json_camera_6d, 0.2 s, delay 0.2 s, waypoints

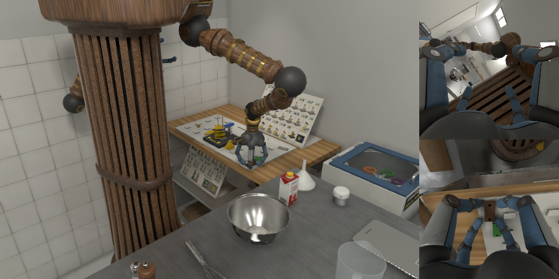R 212 115 1637, 2 90 44, 20 -43 88, 53, tips 0 -36 179, 36 0 179, 0 36 179, -37 0 179. L -250 -430 1646, 65 2 -76, 1 -100 -1, 138, tips 0 79 179, 78 0 179, 0 -79 179, -78 0 179. Base. Camera 1714, -2 -90 -44
{"right": {"position": [0.212, 0.115, 1.637], "rotation": [-0.979, -0.070, 0.191, 0.202, -0.431, 0.880], "gripper": 0.053, "thumb": [0.000, -0.036, 0.179], "index": [0.036, 0.000, 0.179], "middle": [0.000, 0.036, 0.179], "ring": [-0.037, 0.000, 0.179]}, "left": {"position": [-0.250, -0.430, 1.646], "rotation": [0.761, 0.004, 0.649, 0.015, -1.000, -0.011], "gripper": 0.138, "thumb": [0.000, 0.079, 0.179], "index": [0.078, 0.000, 0.179], "middle": [0.000, -0.079, 0.179], "ring": [-0.078, 0.000, 0.179]}, "base": [0.000, 0.000, 0.000]}

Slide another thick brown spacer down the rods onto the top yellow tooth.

{"right": {"position": [0.213, 0.115, 1.637], "rotation": [-0.983, -0.063, 0.175, 0.185, -0.431, 0.883], "gripper": 0.042, "thumb": [0.000, -0.031, 0.179], "index": [0.031, 0.000, 0.179], "middle": [0.000, 0.031, 0.179], "ring": [-0.033, 0.000, 0.179]}, "left": {"position": [-0.249, -0.430, 1.646], "rotation": [0.761, 0.004, 0.649, 0.015, -1.000, -0.011], "gripper": 0.137, "thumb": [0.000, 0.079, 0.179], "index": [0.079, 0.000, 0.179], "middle": [0.000, -0.079, 0.179], "ring": [-0.079, 0.000, 0.179]}, "base": [0.000, 0.000, 0.001]}
